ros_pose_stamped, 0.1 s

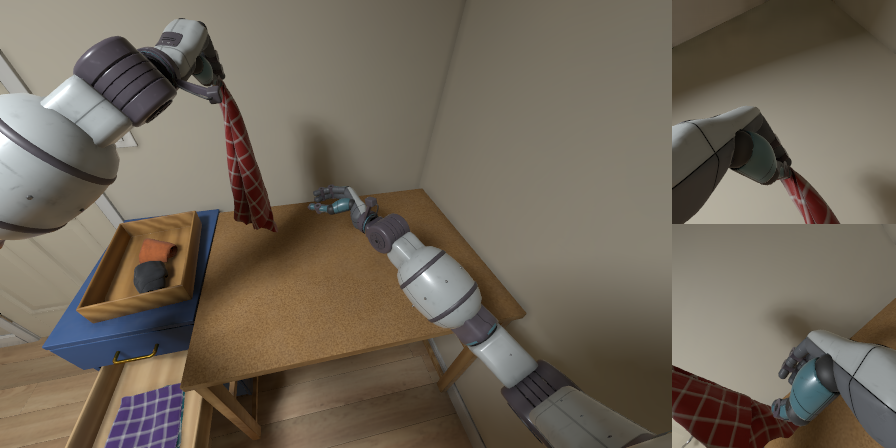R 793 -86 1048, 40 90 -16, 91 -41 0, 37, tips 21 29 153, 30 86 155, 6 86 155. L 835 113 1387, 80 -15 -58, -57 11 -81, 0, tips 18 -49 154, 26 -62 154, 6 -61 154. Base. Head -12 41. Camera 164 -18 1506, 74 -15 -66, -20 -98 0
right_pose: {position: {x: 0.7935, y: -0.0863, z: 1.0481}, orientation: {x: -0.638, y: -0.415, z: -0.543, w: 0.354}}
right_gripper: {position: 0.0365}
right_thumb: {thumb_x: 0.0210, thumb_y: 0.0293, thumb_z: 0.1534}
right_index: {index_x: 0.0300, index_y: 0.0863, index_z: 0.1548}
right_middle: {middle_x: 0.0058, middle_y: 0.0863, middle_z: 0.1546}
left_pose: {position: {x: 0.8345, y: 0.1127, z: 1.3873}, orientation: {x: -0.565, y: 0.687, z: -0.351, w: 0.292}}
left_gripper: {position: 0.0000}
left_thumb: {thumb_x: 0.0179, thumb_y: -0.0487, thumb_z: 0.1541}
left_index: {index_x: 0.0261, index_y: -0.0621, index_z: 0.1543}
left_middle: {middle_x: 0.0060, middle_y: -0.0608, middle_z: 0.1538}
base: {forward: 0.0000, left: 0.0000, turn_left: 0.000}
head: {pan: -0.201, tilt: 0.721}

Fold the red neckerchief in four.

right_pose: {position: {x: 0.7929, y: -0.0864, z: 1.0487}, orientation: {x: -0.635, y: -0.416, z: -0.543, w: 0.358}}
right_gripper: {position: 0.0372}
right_thumb: {thumb_x: 0.0212, thumb_y: 0.0286, thumb_z: 0.1534}
right_index: {index_x: 0.0299, index_y: 0.0865, index_z: 0.1548}
right_middle: {middle_x: 0.0058, middle_y: 0.0865, middle_z: 0.1546}
left_pose: {position: {x: 0.8347, y: 0.1132, z: 1.3877}, orientation: {x: -0.565, y: 0.687, z: -0.351, w: 0.292}}
left_thumb: {thumb_x: 0.0246, thumb_y: -0.0796, thumb_z: 0.1420}
left_index: {index_x: 0.0289, index_y: -0.0444, index_z: 0.1465}
left_middle: {middle_x: 0.0067, middle_y: -0.0539, middle_z: 0.1504}
